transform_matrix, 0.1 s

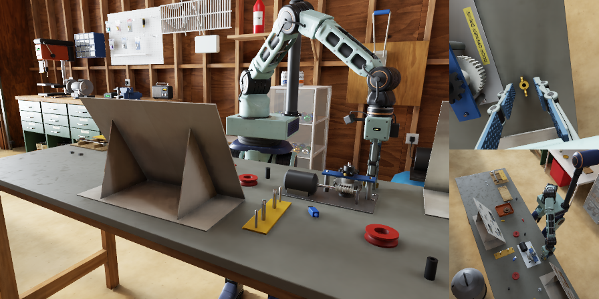R 353 485 31, 0 0 -100, -100 7 0, 42. Base. Camera 1291 471 322, -87 -43 -24, -44 90 0
matrix: -0.065 -0.998 -0.001 0.353 -0.998 0.065 0.002 0.485 -0.002 0.001 -1.000 0.031; gripper: 0.042
base: 0.000 0.000 0.000

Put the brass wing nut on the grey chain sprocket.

matrix: -0.064 -0.998 0.000 0.353 -0.998 0.064 0.002 0.484 -0.002 0.000 -1.000 0.024
